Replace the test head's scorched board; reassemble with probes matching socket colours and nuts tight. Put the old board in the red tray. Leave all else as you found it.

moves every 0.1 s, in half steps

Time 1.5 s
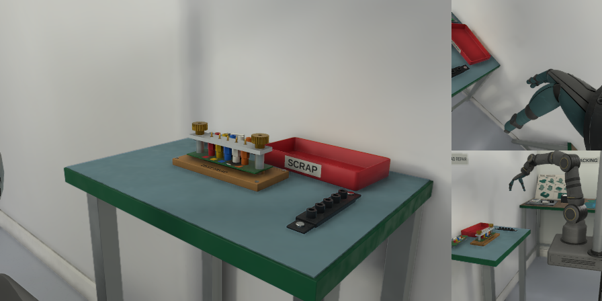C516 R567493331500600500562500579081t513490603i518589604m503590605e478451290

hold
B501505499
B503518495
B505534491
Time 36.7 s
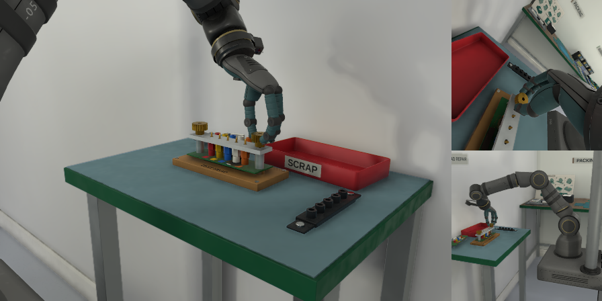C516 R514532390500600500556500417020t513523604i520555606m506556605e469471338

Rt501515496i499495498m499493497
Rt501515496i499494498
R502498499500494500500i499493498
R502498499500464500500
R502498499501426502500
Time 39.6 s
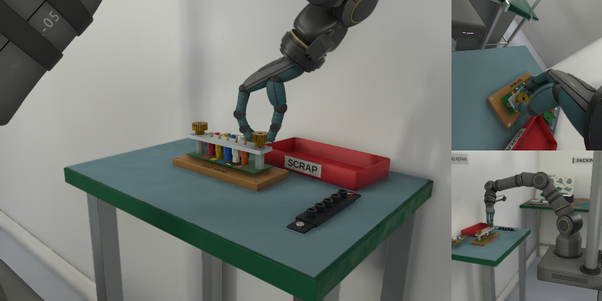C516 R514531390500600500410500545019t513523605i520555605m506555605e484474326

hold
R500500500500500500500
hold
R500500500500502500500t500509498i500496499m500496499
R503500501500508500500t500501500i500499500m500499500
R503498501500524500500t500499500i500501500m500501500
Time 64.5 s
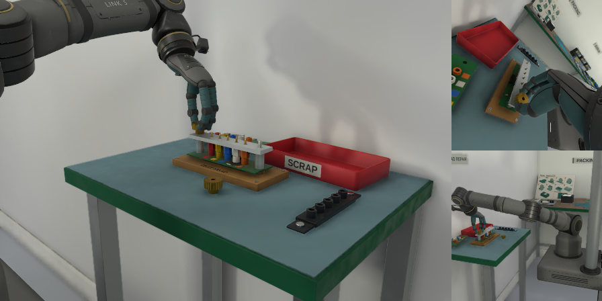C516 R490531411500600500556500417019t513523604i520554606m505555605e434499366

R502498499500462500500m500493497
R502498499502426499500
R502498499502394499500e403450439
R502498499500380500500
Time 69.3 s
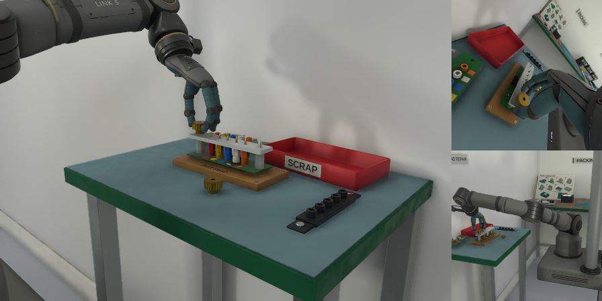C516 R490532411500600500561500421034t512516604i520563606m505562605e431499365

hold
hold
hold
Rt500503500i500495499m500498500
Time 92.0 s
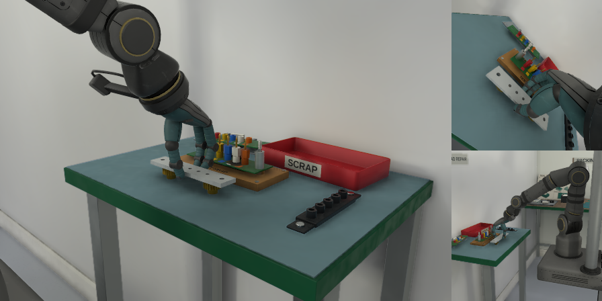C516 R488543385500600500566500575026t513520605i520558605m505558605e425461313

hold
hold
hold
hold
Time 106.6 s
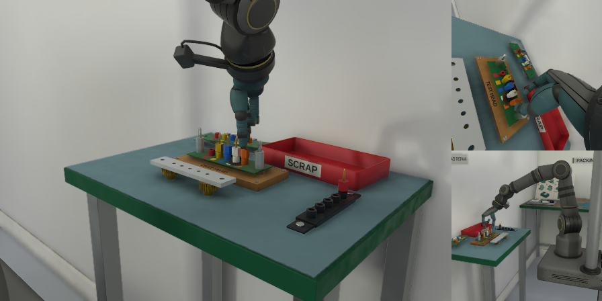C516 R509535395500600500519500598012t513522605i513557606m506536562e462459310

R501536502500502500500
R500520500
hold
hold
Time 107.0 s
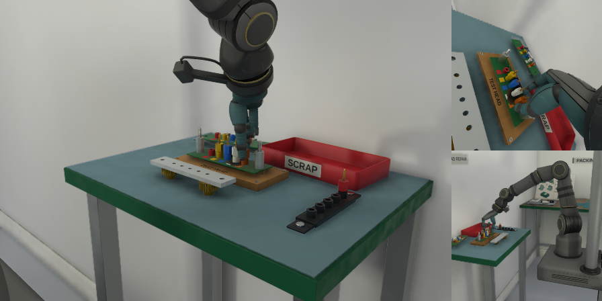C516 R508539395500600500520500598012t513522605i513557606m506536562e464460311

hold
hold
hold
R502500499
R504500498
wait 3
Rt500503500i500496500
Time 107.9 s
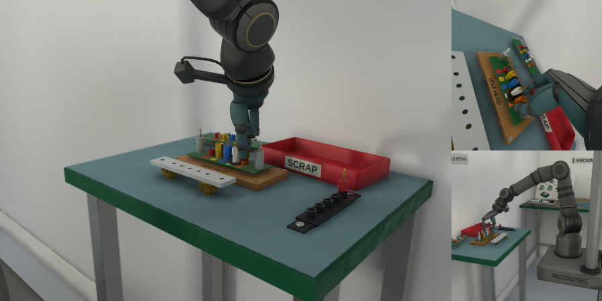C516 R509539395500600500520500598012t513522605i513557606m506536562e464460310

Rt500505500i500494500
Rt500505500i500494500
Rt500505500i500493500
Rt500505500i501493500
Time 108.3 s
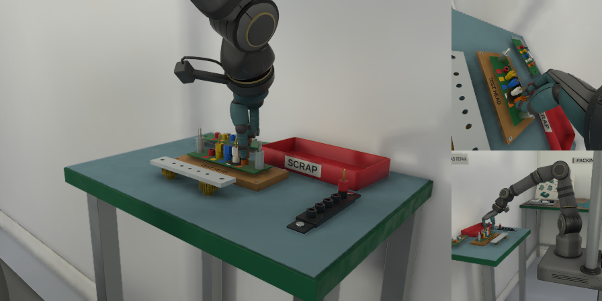C516 R509539395500600500520500598003t513527605i513550606m506536562e464460310

Rt500505500
Rt500503499i501495498
Rt500507497i501491496m500500499
Rt501511496i502487495m500500497
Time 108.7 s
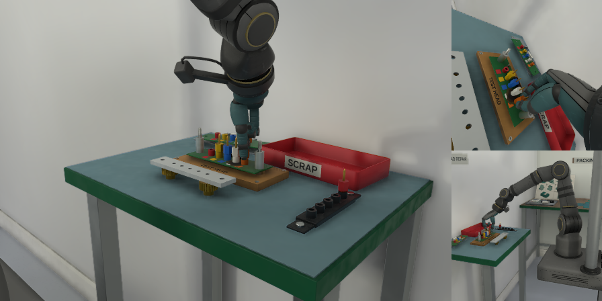C516 R509539395500600500520500598002t513528605i514548606m506536562e464460310

Rt501512496i502488496
Rm500500497
R500494500m500500497
R500490500
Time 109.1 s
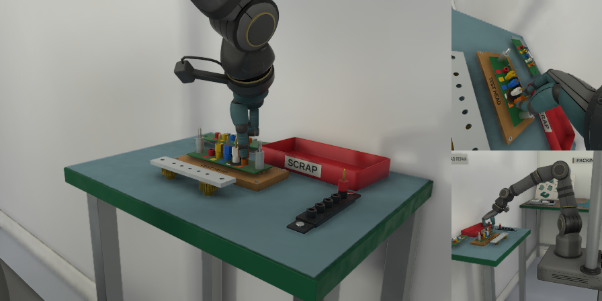C516 R509539395500600500520500598001t513528604i514548606m506536558e464460311

R500486500
R500486500m500500497
R502486499
R502486499
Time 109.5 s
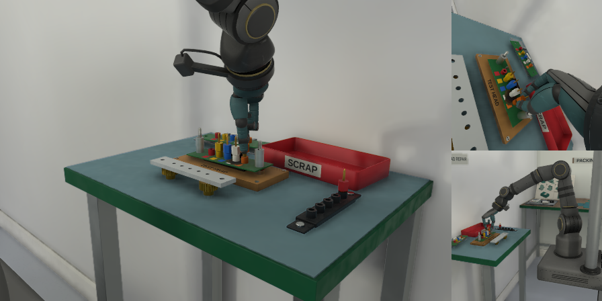C516 R509536395500600500520500598001t513528604i514548606m506536555e463460311

hold
R500494500t502511497m500501499
hold
hold
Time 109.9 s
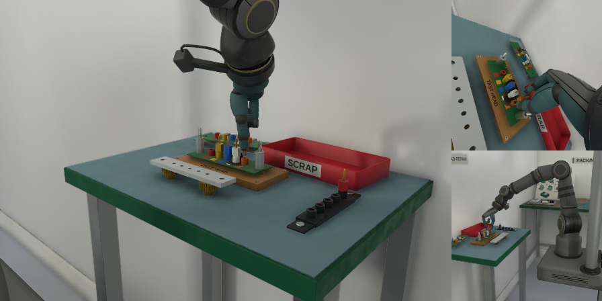C516 R509535395500600500520500598002t513528605i514548606m506537554e462459311

hold
R502490499
R504476498500498500500
R511456490500494500500
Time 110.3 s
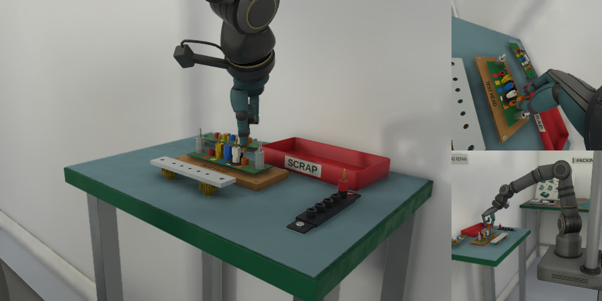C516 R509533395500600500519500598002t513528605i514548606m506537554e461459311

R521442480500488500500
R541450462500480500500
R559466444500470500500t503511496m500501499e537508475
R574496429500462500500
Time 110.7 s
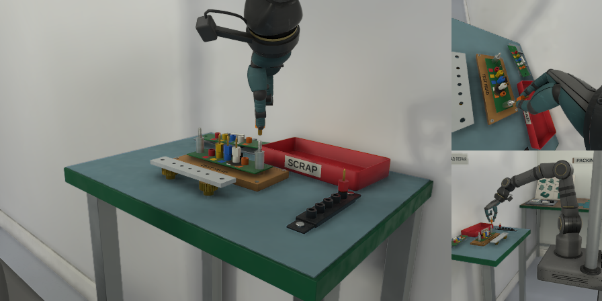C516 R516526388500600500507500600002t514528604i514548606m506538553e461459309

R583516421500458500500
R585532420500456500500
R585538420500456500500
R575538427500460500500
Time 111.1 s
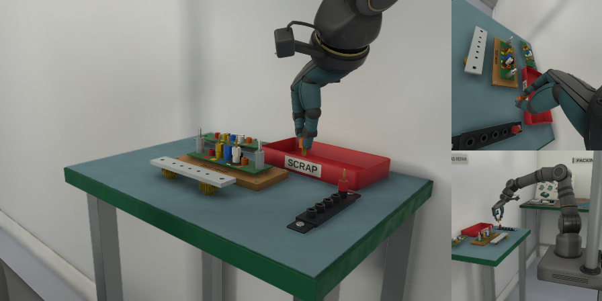C516 R530531374500600501481499598002t515529604i514548606m506538553e476465302

R563534437500468500500
R543534456500478500500
R526534476499486498500
R513530489
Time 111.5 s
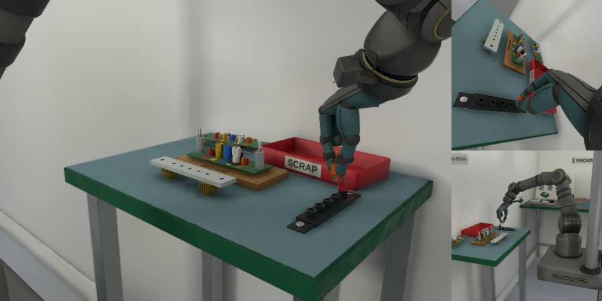C516 R537536367501600501468499595002t515529604i514548606m506538553e486471298

R505524497
R502516499
hold
hold
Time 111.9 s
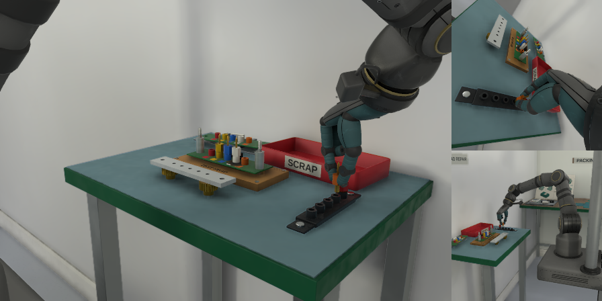C516 R537539367501600501468500595002t515529604i514548606m506538553e487472298

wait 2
R500500500503500501500
R500500500508500503500
R500502500
R502504499505500502500
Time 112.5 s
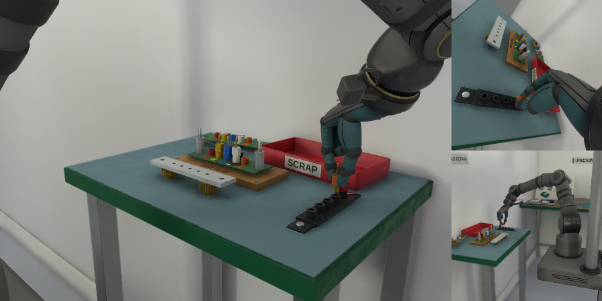C516 R537539367500600504468497595002t515529604i514548606m506538553e488473297

R500506500503500501500
R500508500
R500508500
R501508502
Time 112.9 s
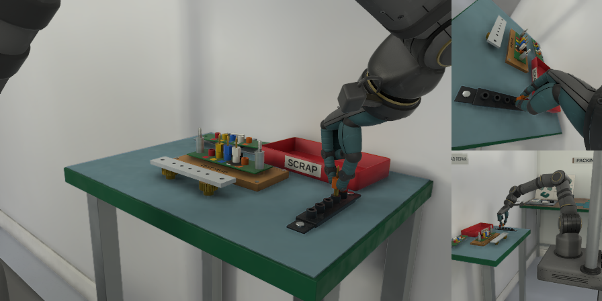C516 R537541367500600505468495595002t515529604i514548606m506538553e488473296

R501508502
R500508500
R500508500
Rt500510497
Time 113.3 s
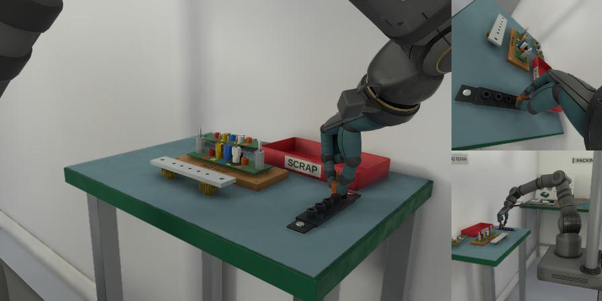C516 R537542367500600505468495595002t515529604i514548606m506538553e489473296

hold
hold
hold
Rt500505499i500494498
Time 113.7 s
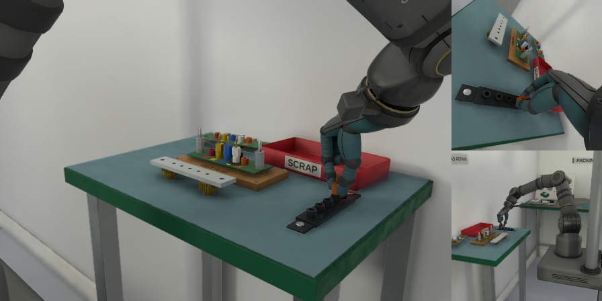C516 R537542367500600505468495595002t514528604i514548606m506538553e489474296

R500500500t501500500i500500501
Rt500499500i500501500
R500498500t500499500i500501500
R500486500t500498500i500501499
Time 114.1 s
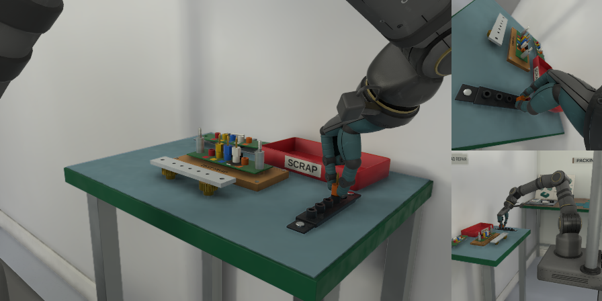C516 R537542367500600505468495595005t514526605i514549607m506538553e489474296

R500470500t500498500i500504499
R500450500t500493500i500511498m500499504
R499440503500502500500t499494499i499510497m500498506
R488448513500506500500t499497500i499506499m500499503
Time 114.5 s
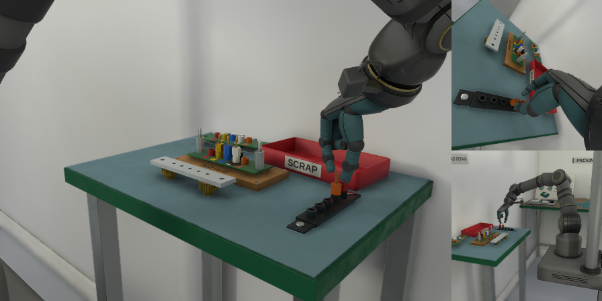C516 R537536367500600505468495595013t514521605i514556605m506537556e486472297

R473464527498512501500t499501500m500500505
R449478550498520501500m500500505
R427484570498526501500
R412484584498532501500
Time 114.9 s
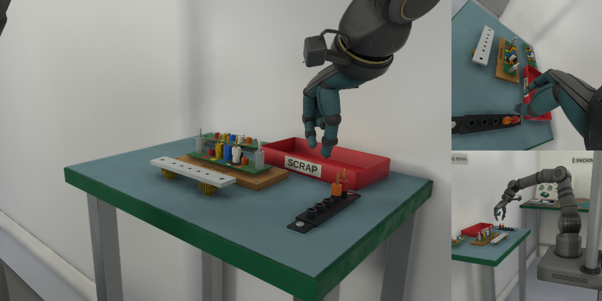C516 R530530374500600504477496597013t513522605i513558605m506536562e479466300

R404486590496536502500
R402486591496538502500
R401486592496538502500
R404486590498538501500
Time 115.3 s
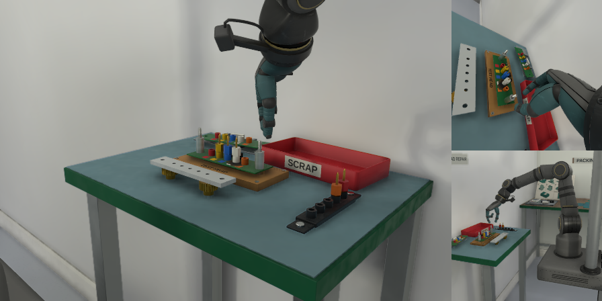C516 R514528389500600502499498600013t513522605i513558605m506537562e465460308

R411490587498536501500
R426508571498530501500
R445528552498522501500
R470550530
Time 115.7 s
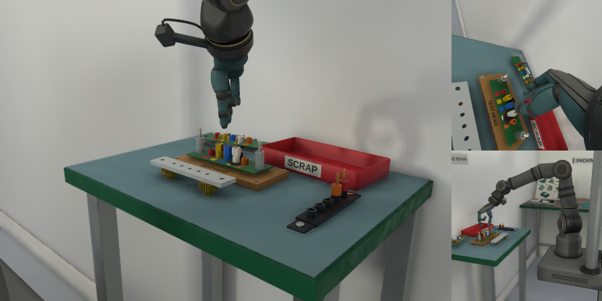C516 R500529402500600500517500599013t513522605i513558605m506537562e459459312

R487560515
R498554505
R500538500
R500520500
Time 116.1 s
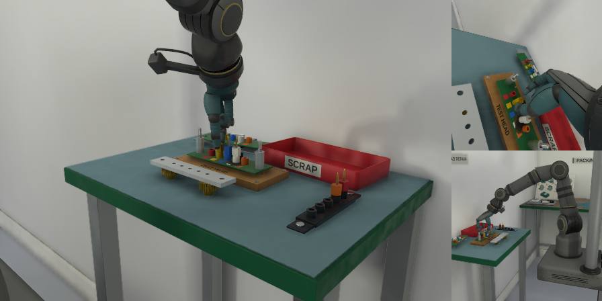C516 R499538404499600500519500598013t513522605i513558605m506537562e464460313

hold
hold
hold
hold
Rt500503500i500498500
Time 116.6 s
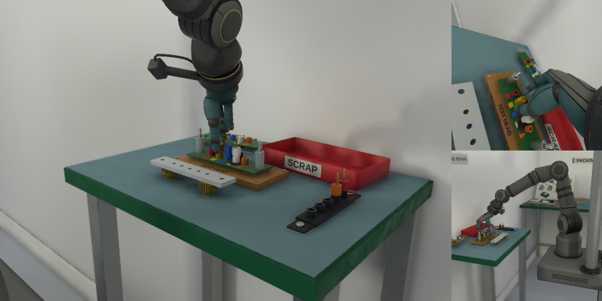C516 R498539404500600500519500598013t513522605i513558605m506537562e464460313

Rt500505500i500496500
Rt500505500
Rt500505500i500496500
Rt500505500i500496500
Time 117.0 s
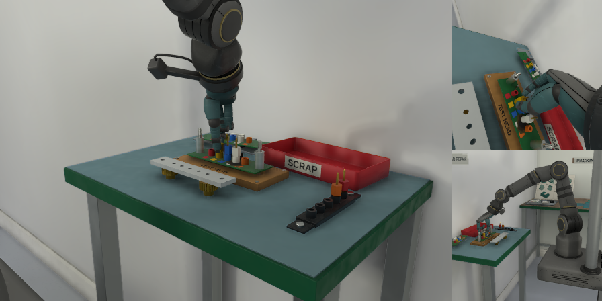C516 R498539404500600500519500598006t513527605i513554605m506537562e464460313

Rt500505500i500496500
Rt500505500i500496500
Rt500502499i500498499
Rt500506498i501494498m500500499
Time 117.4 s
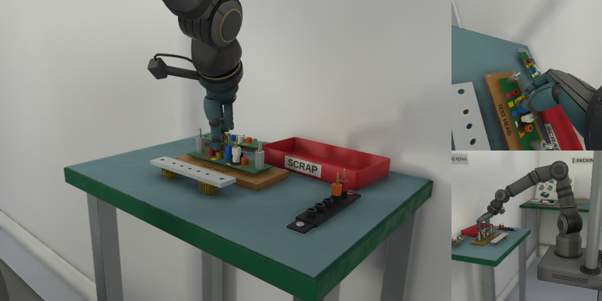C516 R498539404500600500519500598002t513530605i513551605m506537562e464460313

Rt501510496i502491497m500500497
Rt501511496i502490497
R502496499t501511496m500500497
R502492499i501489497m500500497
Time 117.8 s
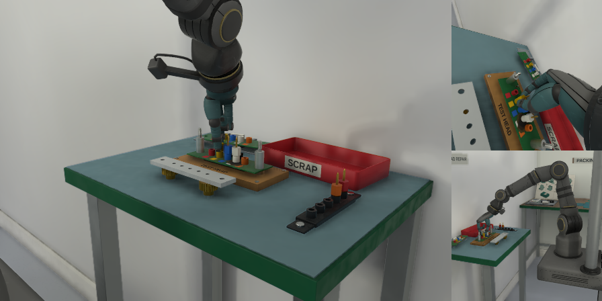C516 R498538404499600500519500598000t513531604i514551605m506537559e464460313

R502488499t501510497
R500486500i501489496m500500497
R500484500
R500486500
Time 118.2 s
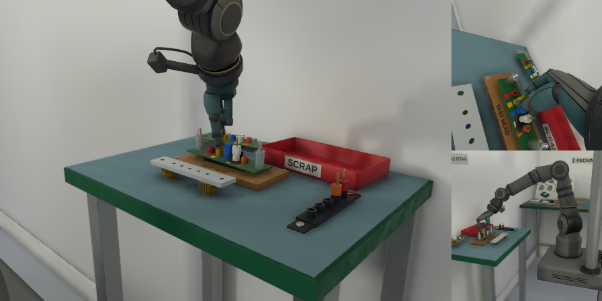C516 R498536404499600500519500598000t513530605i513550605m506537556e463460313

R502490499m500500498
hold
hold
Rm500501498
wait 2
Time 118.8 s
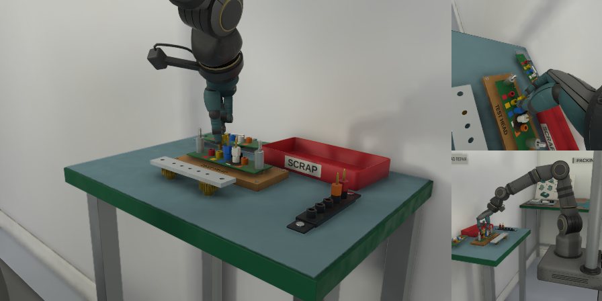C516 R499535404500600500519500598001t513530605i513550605m506538553e462460313

R500486500
R502468499
R506444495500498500500
R515430486500494500500
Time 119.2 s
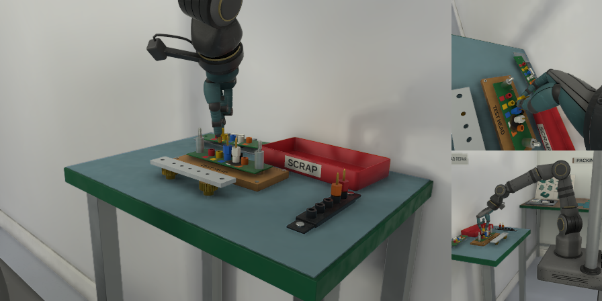C516 R499531403500600500519500598001t513530605i513550605m506538552e460459313

R533438463500488500500
R553458440498478501500
R572490420498472501500
R582516408496466502500e548508471
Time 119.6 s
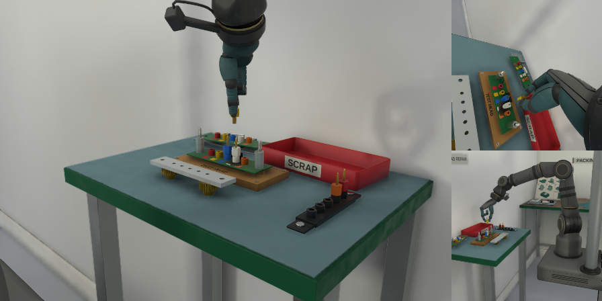C516 R506523395500600499509501600001t513530605i513550605m506538552e457458311

R587532401496464500500e569514463
R588538398497462499500
R588540398497462499500
R587540401498464501500
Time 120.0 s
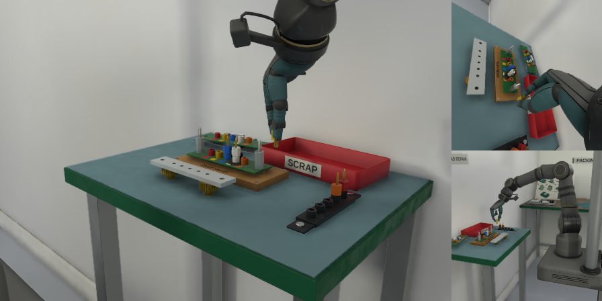C516 R520529378500600498487502599001t513530605i513550605m506538552e469461305

R578538410496466502500
R567532424496472500500
R546528448497480499500
R527524469
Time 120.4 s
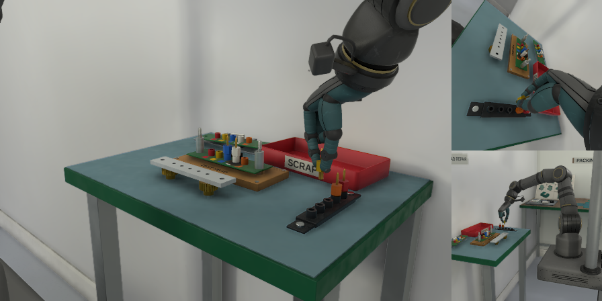C516 R532535364500600496470503595001t513530605i513550605m506538552e481467299

R512522487
R504522496
hold
R500508500
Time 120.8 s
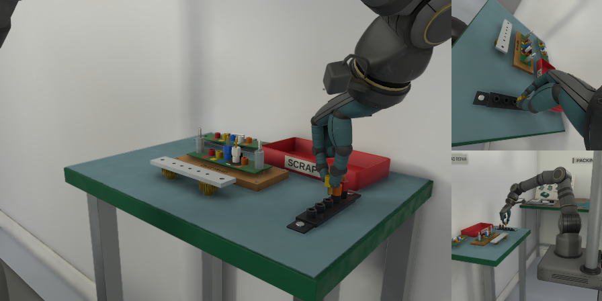C516 R534538363501600496469504595001t513530605i513550605m506538552e483469298

hold
hold
hold
R500500500503498501500
R500502500505498502500
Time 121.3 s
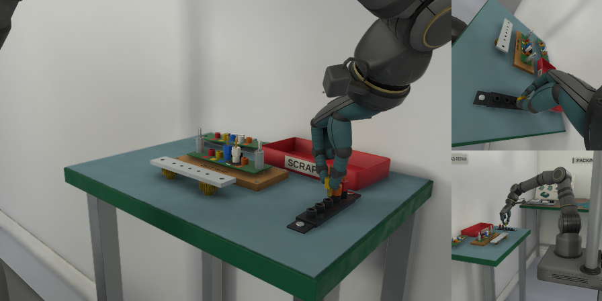C516 R534539363501600497468503595001t513530605i513550605m506538552e483469298

R500504500508500503500
R500508500
R500508500
R500508500
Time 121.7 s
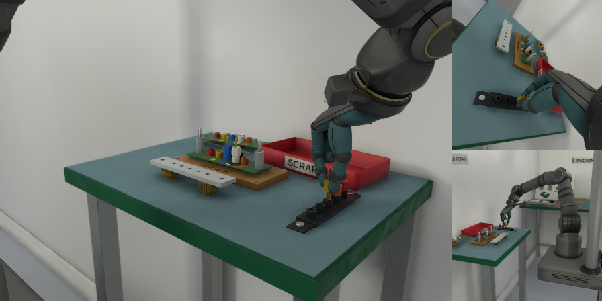C516 R534540363499600500468500595001t513530605i513550605m506538552e483469297

R502506499
R500508500
R500508500
R500508500
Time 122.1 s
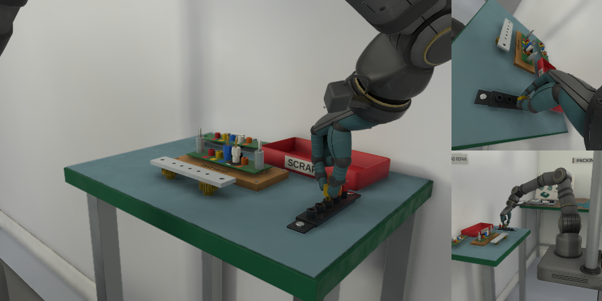C516 R533541363499600500468500595001t513530605i513550605m506538552e484470297

R500506500
hold
R501502502
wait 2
R500500500
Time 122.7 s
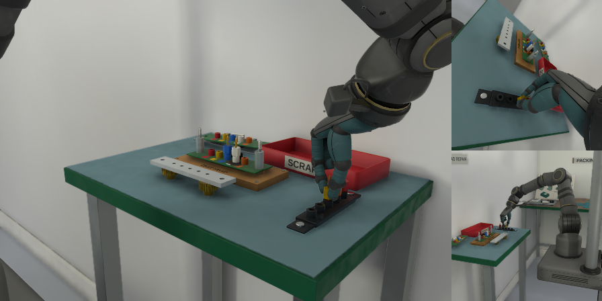C516 R534542363499600500468500595001t513530605i513550605m506538552e484470297

Rt501508497i501493498
Rt500503499i500498499
R500502500t500499500i500501500
Rt500499500i500501500
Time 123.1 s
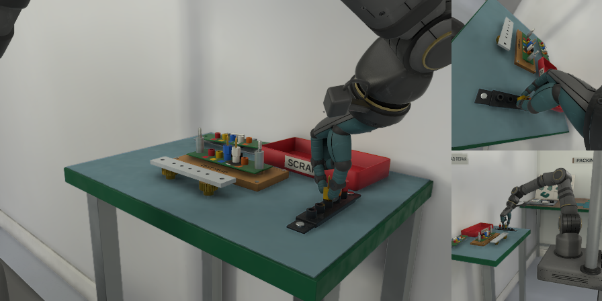C516 R534542363499600500468500595003t513530604i513552605m506538552e484470297

R500498500t500498500i500501500
R500486500t500497500i500502500
R500468500t500493500i500505500m500500501
R501448502m500500502
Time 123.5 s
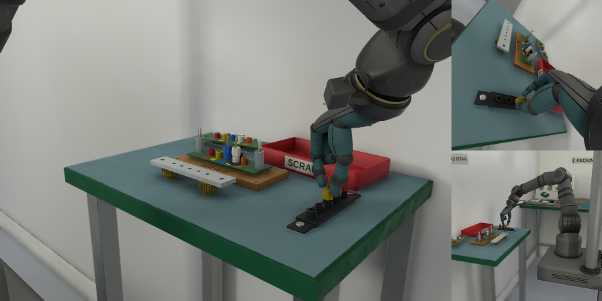C516 R533539363499600500468500595010t512525605i513555605m506538553e483469297

R499434503m500498506
R489442514500506500500i500501500m499499507
R475458530500512500500m499499506
R453474559500524500500m500500504
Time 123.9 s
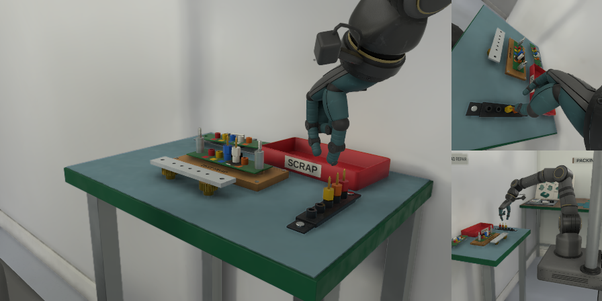C516 R531530366500600500472500596012t512522605i513557605m505536560e479466299

R437480580500534500500
R423482596500540500500
R417482602500544500500
R415484603500544500500m500500501
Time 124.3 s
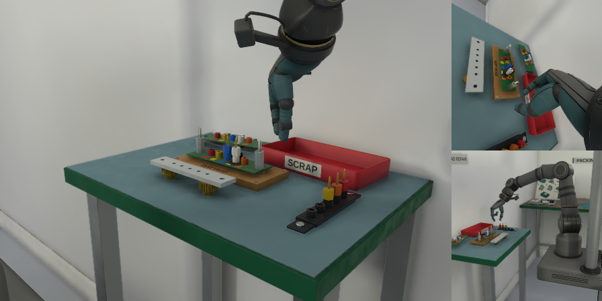C516 R518527382500600500495500600013t512522605i513557605m506536562e467461305

R418490601500544500500
R430510588502538499500
R444532571502530499500
R464554545502518499500
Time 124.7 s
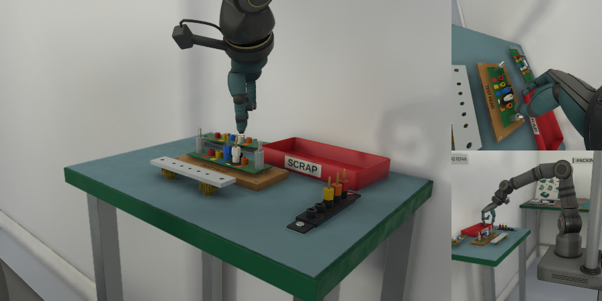C516 R507530396500600500517500599013t512522605i513557605m506536562e459459311

R480562523500510500500
R494554510
R499540503
hold
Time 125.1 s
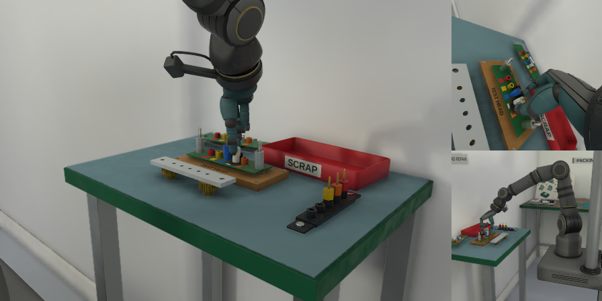C516 R505538398500600500519500598013t512522605i513557605m506536562e463460312

R502510499
hold
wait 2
Rt500503500i499498500
Rt500505500i500495500
